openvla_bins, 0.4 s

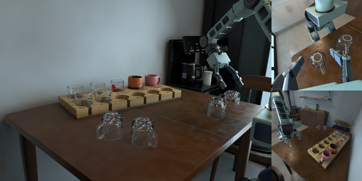R 479 -28 1142, 30 86 -41, -89 9 -45, 106. Camera 373, 2 -97 -26

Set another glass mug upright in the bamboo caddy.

131 131 127 125 128 126 196
